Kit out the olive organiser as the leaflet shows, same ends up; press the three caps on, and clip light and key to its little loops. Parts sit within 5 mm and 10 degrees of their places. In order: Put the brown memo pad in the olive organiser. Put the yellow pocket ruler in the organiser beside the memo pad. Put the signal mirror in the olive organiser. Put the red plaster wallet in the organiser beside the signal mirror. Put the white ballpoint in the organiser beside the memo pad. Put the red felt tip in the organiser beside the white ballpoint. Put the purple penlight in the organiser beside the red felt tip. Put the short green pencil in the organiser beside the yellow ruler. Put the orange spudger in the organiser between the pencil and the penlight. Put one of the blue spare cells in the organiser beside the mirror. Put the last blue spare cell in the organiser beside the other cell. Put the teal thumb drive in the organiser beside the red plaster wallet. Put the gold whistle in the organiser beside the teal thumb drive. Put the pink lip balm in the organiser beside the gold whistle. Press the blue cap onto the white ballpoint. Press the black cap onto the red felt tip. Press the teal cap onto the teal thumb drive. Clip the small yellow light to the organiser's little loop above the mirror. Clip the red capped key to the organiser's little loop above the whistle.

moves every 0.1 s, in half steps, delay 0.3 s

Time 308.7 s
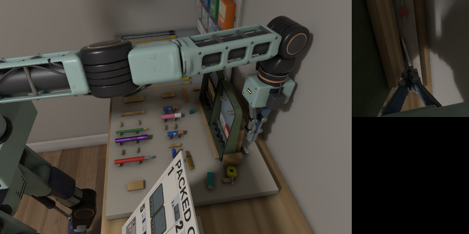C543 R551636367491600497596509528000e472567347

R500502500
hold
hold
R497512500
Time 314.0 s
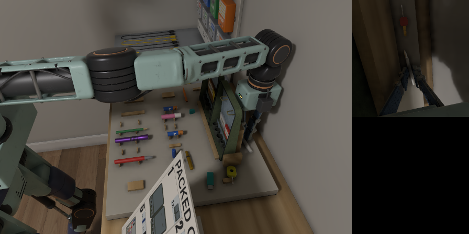C543 R550646378494600499596506528016e472570349

hold
hold
hold
hold
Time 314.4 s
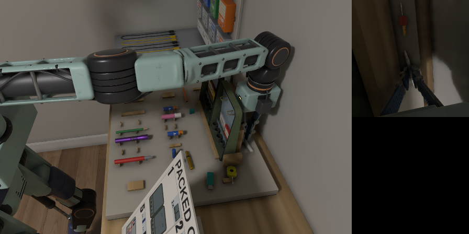C543 R550647378494600500596506528009e472571348

R498484499
R500462500499502502500
R504440501500508500500
R506430499500514497500
R507418493500522490500
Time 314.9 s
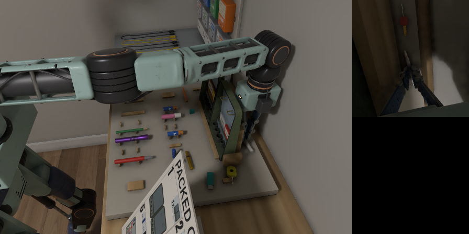C543 R550643378493600499596506528009e472569349

R507408493500530486500
R506400499504536481500
R501396508507542473500e472426424
R491400516507542466500
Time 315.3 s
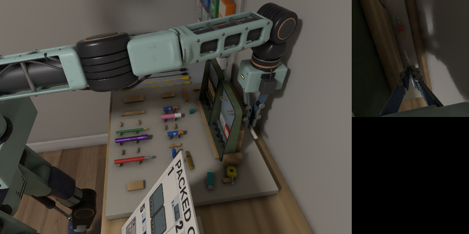C543 R551628377499600500599502515009e471562346

R482406526509540462500
R472418539513536460500
R468430546516534460500
R460440553520528461500e446432462
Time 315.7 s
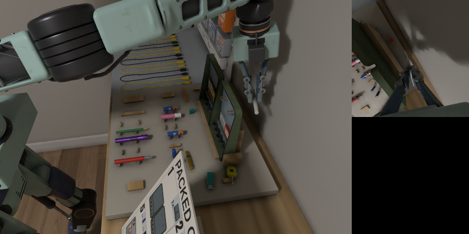C543 R551606380521598501597479485009e465546331

R455446561523524460500e448438473
R452458564525520461500e450442487
R450470568528518461500e456448501
R450480568528514463500e468460507
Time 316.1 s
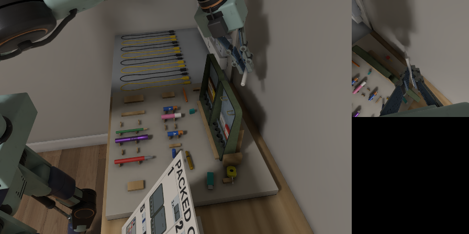C543 R543591390551586505579455459009e453528320

R450490565530510465500e485476511
R450500565531508466500e505496513
R450510565535508468500e526520518
R452520562536508469500e548544522
